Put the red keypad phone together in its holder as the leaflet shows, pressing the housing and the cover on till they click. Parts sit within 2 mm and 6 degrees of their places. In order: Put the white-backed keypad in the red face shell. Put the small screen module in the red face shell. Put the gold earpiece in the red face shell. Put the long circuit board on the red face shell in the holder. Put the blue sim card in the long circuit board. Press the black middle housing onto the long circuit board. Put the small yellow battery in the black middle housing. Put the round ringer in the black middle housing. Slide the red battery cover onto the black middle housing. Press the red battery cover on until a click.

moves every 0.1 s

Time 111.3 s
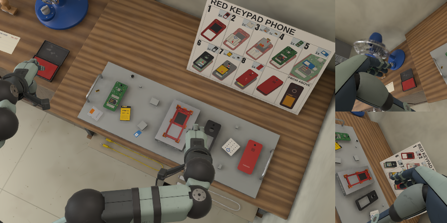C572 R512774315500600500504500600081t513490603i518589604m503590605r489590602e456717268 L411755354500600501495501400081t513510603i518411604m503411605r489410602e367722280

R499499499 L499499499
Lm500501500
Li498500500m500516499r500509501
Li497500500m500537488r500536496
Li496500500m501547468r502554473
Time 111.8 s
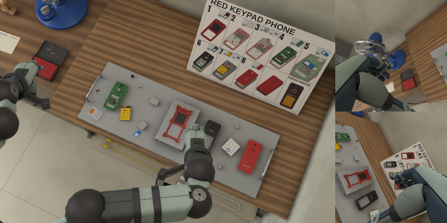C572 R512774315500600499504501600081t513490603i518589604m503590605r489590602e456717268 L411755354500600500495501400073t513510603i515411604m503438599r489434602e367722280

Li497500500m502535463r502544457
Lr502521462
Li499500500
Lm500501494
Lm500500496r500499496
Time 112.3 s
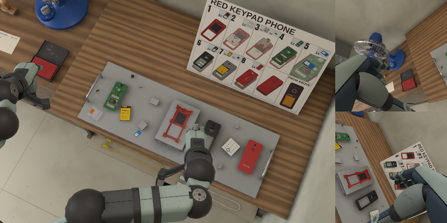C572 R512774315500600500504500600081t513490603i518589604m503590605r489590602e456717268 L411755354500600501495501400061t513511603i513411604m505463565r491467559e367722280

Rm500499500 Lm500500497
Ri498500500m500484499r500491501
Ri496500500m500463488r500464495 Lr500500499
Ri496500500m501453468r502446473
Ri497500500m502464463r502457456
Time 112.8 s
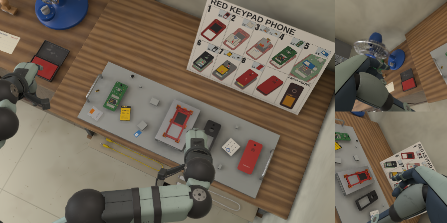C572 R512774315500600500504500600065t513490603i514589604m504545584r490543588e456717268 L411755354500600501495501400061t513511603i513411604m505463563r491466556e367722280

Rm501484473r502480461
Rm501496488r501497479
Rm500499495
Rm500500496r500500497 L498500498
R496503501500497500500m500500497 L494505498500504500500t500496501i500503501
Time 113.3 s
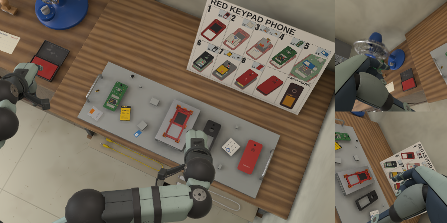C572 R512774315500600500503500600061t513489603i513589604m505536563r492534556e456717268 L411755353500600501495501400061t513511603i513411604m505463563r491466556e367722280

R491509504500491501500 L488513497500510500500t500493501i500507501
R486514507500486501500e511500498 L482520497500514500500t500491499i500510498
R483516509500483501500e513500498 L479524497499517499500t500490494i500510493
R483517509500482501500e514501502 L479526496499519499500t500489489i500509489
R484519510500482502500e516502503 L479526495500520500500t500490489i500506492
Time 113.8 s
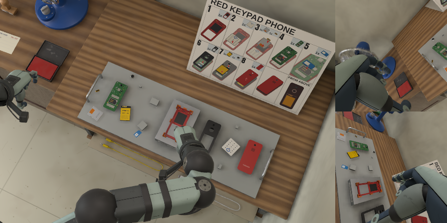C572 R504783320498600499475501597061t513489603i513589604m505537562r491533556e461718268 L402767352500600500466500406037t513494597i513427596m505463563r491466556e344723285

R484519510500482502500e516503505 L479526495500519500500t500490499i500510498m500500498r500500499
R484518510500482501500e515505507 L479526495499519500500t500500498i500500499m500500499r501500500
R483518510500482501500e516505506 L479526495499519500500t500499497i500501497
R483518510499482502500e516507509 L479526496500519499500t500491496i501509497m500500499r500500499
R483519510499482502500e516508511 L478526496500519499500t500502499i500499499m500500501r499500500
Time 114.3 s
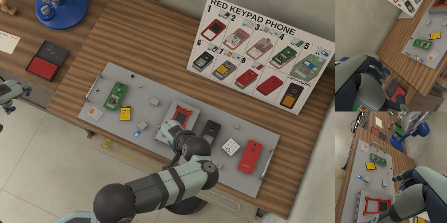C572 R496793326495600496444500583061t513489603i513589604m505537562r491533556e470720271 L391781351500600500435500424024t513486592i513436593m505463561r492466555e323731288

R483519510499482501500e516508510 L478526496499519500500t500501499i500499500
R484519510499482501500e515510512 L479526495499519501500t500505498i499495498
R484518510500482501500e514512515 L479526495500519500500
R484519510499482501500e514513515 L479526495500520500500
R483518510499482501500e513513516 L479526496500519500500t500501500
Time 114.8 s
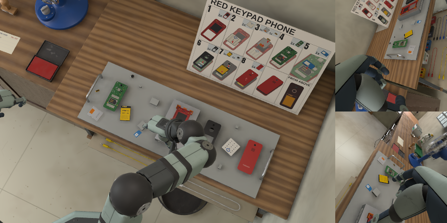C572 R487804332495600493420500559061t513489603i513589604m505537562r491533556e478725278 L379796349499600500412499452030t513490591i513431591m505463562r491466555e309741290

R483518510499482501500e512515517 L479526496499519500500
R484519510499482501500e512516517 L479525496499519500500
R484519510499482501500e510518518 L479526496500519500500
R484518510499483501500 L480525495500519500500
R483518509499482500500 L479526495500519501500
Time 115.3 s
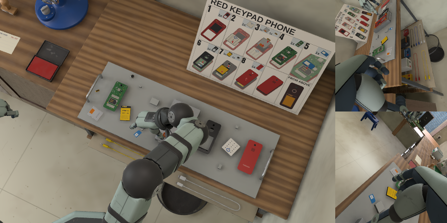C572 R478814338496599489405500530061t513489603i513589604m505537562r491533556e483734287 L368810347499600499401498486031t513491591i513431591m505463562r491466555e304748291

R483518510499482500500e506521519 L479525496500519501500
R484518510498483500500e508523518 L480525496500519500500
R486517509498484500500 L482524496500518500500
R488514506499486500500 L485520496500515500500
R491510504500490501500 L488515497500511500500
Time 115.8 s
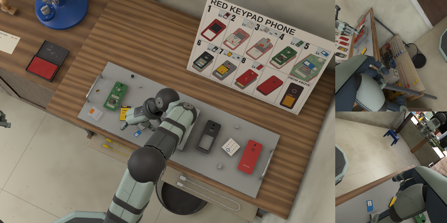C572 R471823343500599485400500500061t513489603i513589604m505537562r491533556e484745297 L359823346498600500402498518031t513491591i513431591m505463562r491466555e304751294

R494506502500494500500 L492508497501506501500
L497503498500502501500
L500499498500501500500
hold
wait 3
R499499498
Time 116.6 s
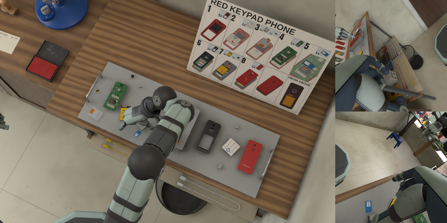C572 R470824343501599485400500497061t513489603i513589604m505537562r491533556e484747299 L357824346498600500402498522031t513491591i513431591m505463562r491466555e305751295

L500499498
hold
hold
hold
B502497495
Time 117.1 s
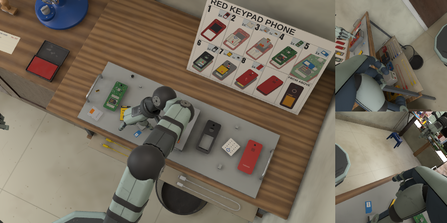C572 R470824343501599485400500497061t513489603i513589604m505537562r491533556e484747298 L357824346498600500402498522031t513491591i513431591m505463562r491466555e305751295

B508489483
B516479466
B522470451
B527462440
B530457434
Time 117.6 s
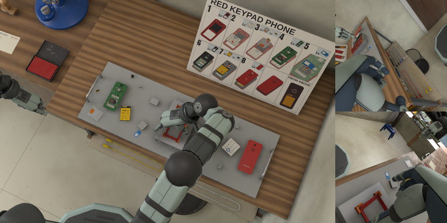C572 R504824340498599485401500513061t513489603i513589604m505537562r491533556e507748294 L393824361498600500407498538031t513491591i513431591m505463562r491466555e329751316

B530456432
B528460436
B525464442
B519473456
B512482471
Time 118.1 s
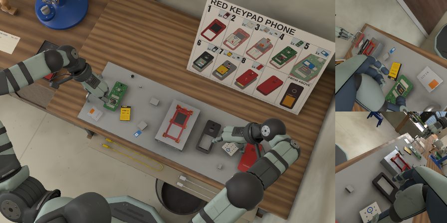C572 R546825328495599486406500534061t513489603i513589604m505537562r491533556e540747282 L442824371497600501417497556031t513491591i513431591m505463562r491466555e371751342

B505493488
hold
hold
hold
hold
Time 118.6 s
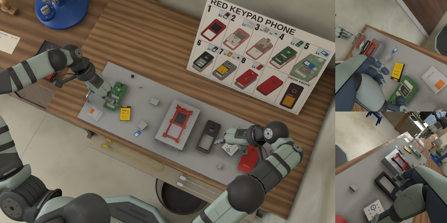C572 R546824327495599486406500534061t513489603i513589604m505537562r491533556e543747280 L442824371498600501418498557031t513491591i513431591m505463562r491466555e375751344

hold
hold
hold
hold
hold
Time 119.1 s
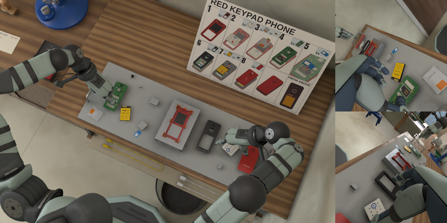C572 R546824327495599486406500535061t513489603i513589604m505537562r491533556e543747280 L443824371498600501418498557031t513491591i513431591m505463562r491466555e375751344

hold
Re503501497
Re505499493
Re506498491
hold
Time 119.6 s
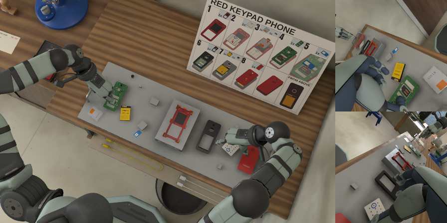C572 R546824327495599486406500534061t513489603i513589604m505537562r491533556e544746277 L443824371498600501418498557031t513491591i513431591m505463562r491466555e375751344

hold
hold
Re503501497
Re506499492
Re507498489
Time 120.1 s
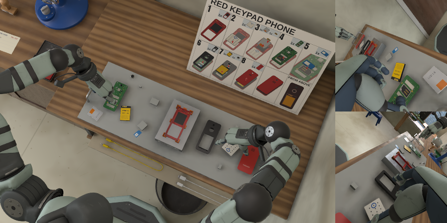C572 R546824327495599486406500534061t513489603i513589604m505537562r491533556e545745275 L443824371498600501418498557031t513491591i513431591m505463562r491466555e375751344

Re508499489
Re508500489
Re507501490
Re507502491
Re507503492
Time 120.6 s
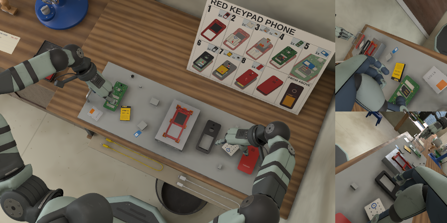C572 R546824327495599486406500534061t513489603i513589604m505537562r491533556e549744269 L443824371498600501418498557031t513491591i513431591m505463562r491466555e375751344

Re508504492
hold
R500500499500499500500t500502500i500499500e506506497
R500501500499495500500t500505501i500496501e504508504
R500502501498490500500t500507501i500493501
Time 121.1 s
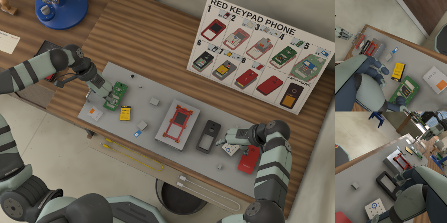C572 R546825327495599485404500530056t513493604i513586605m505537562r491533556e552746266 L443824371498600501418498557031t513491591i513431591m505463562r491466555e375751344

R500504502497486500500t500509497i500490496
R500504502496484500500t500511492i500489492
R500504502496483500500t500511488i500490488
R500504502497482500500t500509496i500497500
R500504502497482500500t500515498i501486497m500500498r500500498
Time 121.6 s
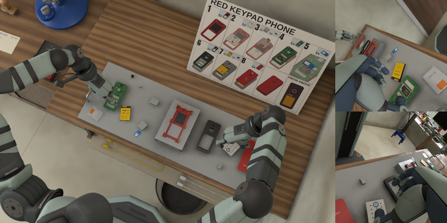C572 R547827329501598478400501499033t513509596i513572598m505537562r491533556e547750278 L443824371498600501418498557031t513491591i513431591m505463562r491466555e375751344

R500504502496483499500t500500497i500499497m501500500r500501500
R499505502496483499500t500504499i500494498m500500499r500500499
R499505502497482499500t501513496i501488496m500500498r500501498
R500504502497483498500t500495499i500504498m500500501r500500501
R500504502497483498500t500495499i500505499m500500501r500500501
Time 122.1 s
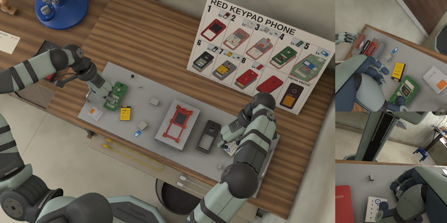C572 R547830330511596474406502467021t513516593i514563593m505536561r491534554e540755289 L443824371498600501418498557031t513491591i513431591m505463562r491466555e375751344

R500504501497483498500t499492497i499509498m500500502
R500504501497482498500t499495498i499505499
R500504502497482498500t500497499
R500505502497483498500
R500504501497484497500
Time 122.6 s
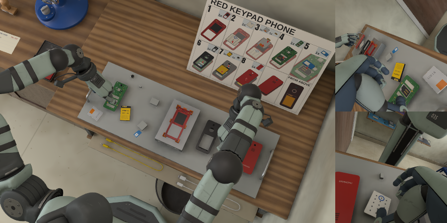C572 R548832332523594474421502438032t513509592i512570592m505536563r492534555e532760297 L443824371498600501418498557031t513491591i513431591m505463562r491466555e375751344

R500505500498485497500
R499509500499490498500
R500514499500495499500
R500510499500498500500
R500503499
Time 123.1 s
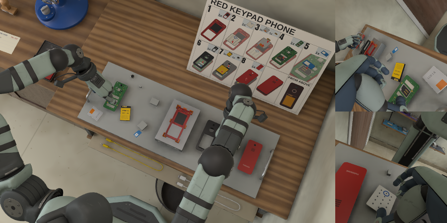C572 R548837332528593475430502428032t513509592i512570592m505536563r492534555e527763302 L443824371498600501418498557031t513491591i513431591m505463562r491466555e375751344

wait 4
R501500498
hold
hold
R500499498
hold
R500500498
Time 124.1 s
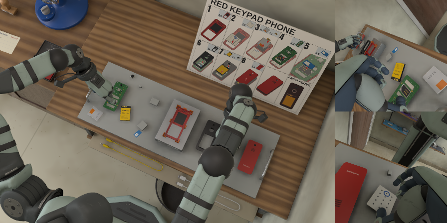C572 R548837332528593475430502428032t513509592i512570592m505536563r492534555e527763302 L443824371498600501418498557031t513491591i513431591m505463562r491466555e375751344

R500505498
R500510497
R500511497
R500509498
R500505499
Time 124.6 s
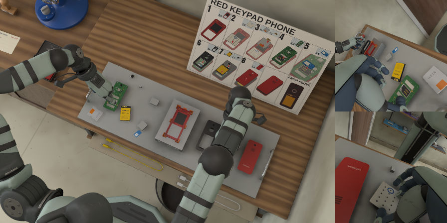C572 R548842332528593475430502428032t513509592i512570592m505536563r492534555e527766302 L443824371498600501418498557031t513491591i513431591m505463562r491466555e375751344

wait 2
Rt500501499i500498499
Rt501504499i501495499
Rt500504499
Ri500496500
Rt500503500i500499500
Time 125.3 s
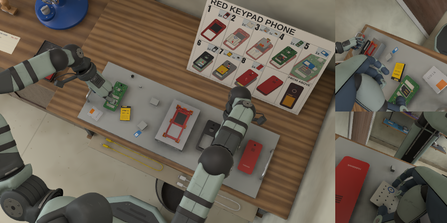C572 R548842332528593475430502428026t513512591i513566591m505536563r492534555e528766302 L443824371498600501418498557031t513491591i513431591m505463562r491466555e375751344

Rt500502500i500498500m500500499r500500499
Rm500500498r500500498
Rm500500497
Rr500500498
Rm500500498
hold
R499497498
R498486499500503500500
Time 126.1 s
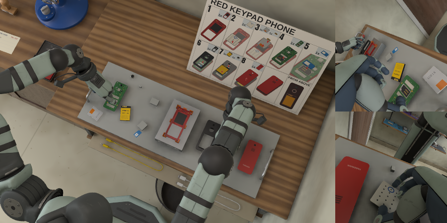C572 R548842332528593475430502428026t513513591i513565592m505537559r492534552e527766302 L443824371498600501418498557031t513491591i513431591m505463562r491466555e375751344

R496475500500507500500
R493479501500512500500
R491491501500517499500
R490498502501519499500
R489499502501519500500
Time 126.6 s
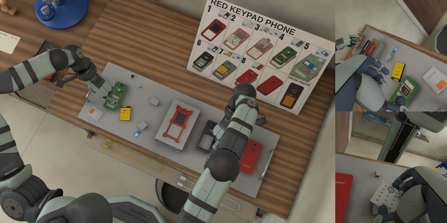C572 R544834333522593470415503447026t513513591i513565592m505537559r492534552e532761299 L443824371498600501418498557031t513491591i513431591m505463562r491466555e375751344

R489498502500519500500
R489497502500519500500
R490498502501519500500
R490498502501519500500
R489498501500519500500
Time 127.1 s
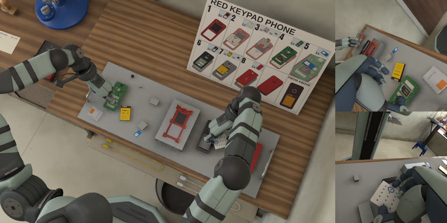C572 R538833334511593464402504480026t513513591i513565592m505537559r492534552e537759294 L443824371498600501418498557031t513491591i513431591m505463562r491466555e375751344

R489498501500519499500
R489498502500519499500
R489498502501519500500
R490498502501519500500
R490498502500519499500
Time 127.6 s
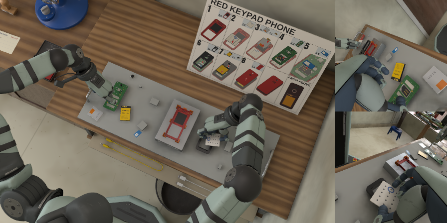C572 R532833336499593463401505516026t513513591i513565592m505537559r492534552e543756287 L443824371498600501418498557031t513491591i513431591m505463562r491466555e375751344

R489498502500519499500
R489498502500519500500
R490498501500519500500
R490498501500519500500e513501485
R489498501500519500500e513502485
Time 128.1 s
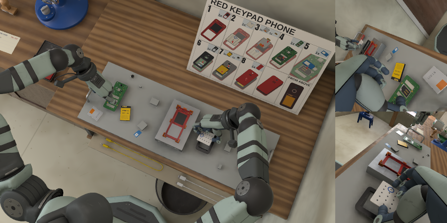C572 R526832338486592465413506550026t513513591i513565592m505537559r492534552e549754279 L443824371498600501418498557031t513491591i513431591m505463562r491466555e375751344

R489498501500518499500e510501486
R489498502500519499500e509500487
R489498502500519500500
R489498501500519500500
R489498501500519500500
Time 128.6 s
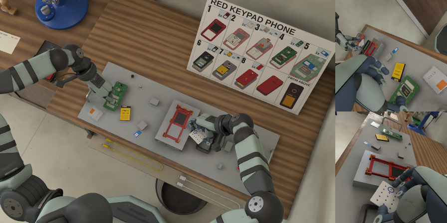C572 R520831339476592471436507576026t513513591i513565592m505537559r492534552e554754271 L443824371498600501418498557031t513491591i513431591m505463562r491466555e375751344

R489497502500519500500
R489498501500518500500
R489498501500519499500
R489498501499519499500
R489498501500519500500
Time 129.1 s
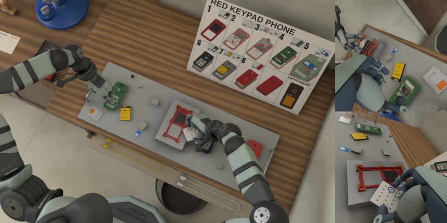C572 R514830341467592480467509594026t513513591i513565592m505537559r492534552e556752265 L443824371498600501418498557031t513491591i513431591m505463562r491466555e375751344

R489498502500519500500
R489498502500519500500
R488498501499519500500
R488498501500519500500
R488497501500519500500
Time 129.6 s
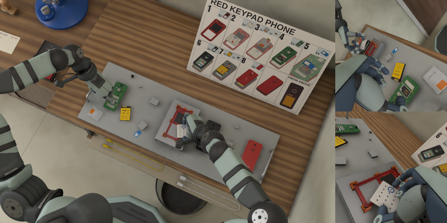C572 R508830343462592492502509600026t513513591i513565592m505537559r492534552e554749265 L443824371498600501418498557031t513491591i513431591m505463562r491466555e375751344

R488497501500519500500
R488498501499518500500
R489498501499518500500
R490499501500516500500
R493506500500511500500
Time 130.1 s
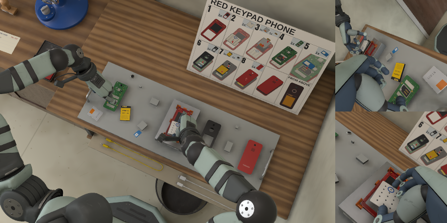C572 R502829344462592504535511593026t513513591i513565592m505537559r492534552e546743271 L443824371498600501418498557031t513491591i513431591m505463562r491466555e375751344

R496512500500507500500
R498510499
hold
hold
hold
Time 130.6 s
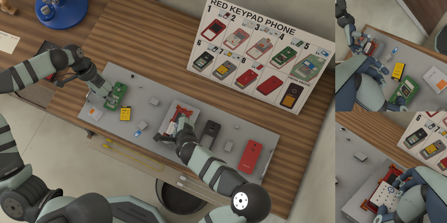C572 R501833344462592506540511591026t513513591i513565592m505537559r492534552e544744275 L443824371498600501418498557031t513491591i513431591m505463562r491466555e375751344

R501502499501501501500
R502506499502501502500e508511501
R502508499
R501507499501501501500
R500504499
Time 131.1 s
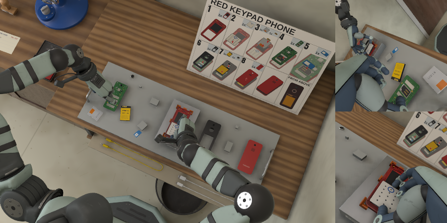C572 R501835344460591508541510590026t513513591i513565592m505537559r492534552e547747275 L443824371498600501418498557031t513491591i513431591m505463562r491466555e375751344

hold
hold
hold
R500500499
R500501500
R500501500
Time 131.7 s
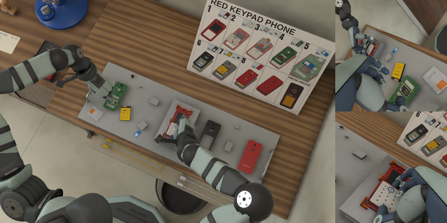C572 R501836345460591509542510590026t513513591i513565592m505537559r492534552e547747276 L443824371498600501418498557031t513491591i513431591m505463562r491466555e375751344

R500501499
Rt500501500i500499500
Rt500499500i500501500
Rt499499500
Rt500498500i500502500
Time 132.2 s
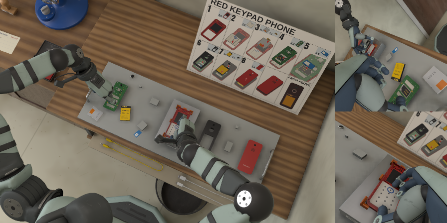C572 R501837344460591509542510590028t513511591i513567592m505537559r492534552e547748276 L443824371498600501418498557031t513491591i513431591m505463562r491466555e375751344

Rt500498500
Rt500497500i500503500
Rt500498500
hold
R500500499i499502500
R500499499
R500492499
R500486499
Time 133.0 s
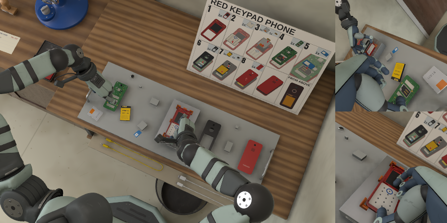C572 R501835345460591509542510590032t513509591i513570592m505537559r492534552e547747275 L443824371498600501418498557031t513491591i513431591m505463562r491466555e375751344

R500489499m500500502r500500501
Ri500499500m500500503r500500502
R500498499r500500503
R500499499
R500498499500499500500t500498501i500502502m500500501
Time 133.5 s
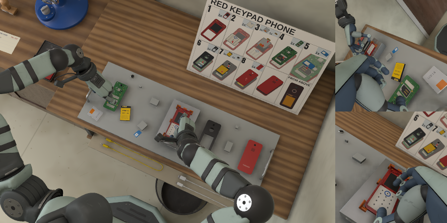C572 R501833344460591508541510590031t513509591i513569592m505537562r492534555e546745274 L443824371498600501418498557031t513491591i513431591m505463562r491466555e375751344

R503493499500495500500t501496503i500503503 L499501497
R506488499500491499500t500497503i500503503 L498502496
R510491498500487498500 L497502496
R512495497501484498500 L496503495
R514497498501482498500 L495504495
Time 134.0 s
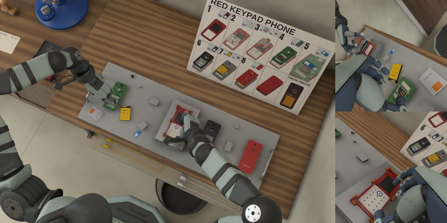C572 R506829344461592500521508597036t513506594i513573595m505536562r492534555e551746268 L441826370498600501418498557031t513491591i513431591m505463562r491466555e374752343

R513498498500481498500 L495505494
R513498497500482498500 L495505494
R513498497501482498500 L494505494
R513498498502482498500 L494505493
R513498498501482498500 L494506493
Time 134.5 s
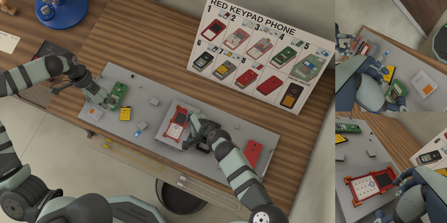C572 R513828343467594490487506599036t513506594i513573595m505536562r492534555e555749263 L438829367498600501418498557031t513491591i513431591m505463562r491466555e370753342

R512498498501482498500 L494507493
R512498497501482498500 L493506493
R513498497502482498500 L494506493
R512497498502482498500 L495505494
R512498498502482499500 L495505495
